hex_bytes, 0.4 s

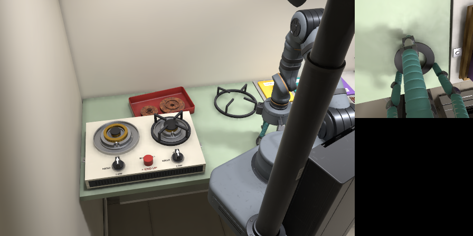R 368 975 936, 0 100 0, 76 0 65, 92. Base. Camera 987, 1 67 74, 100 -1 0

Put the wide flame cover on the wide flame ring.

9036B26448008008005B4800800800
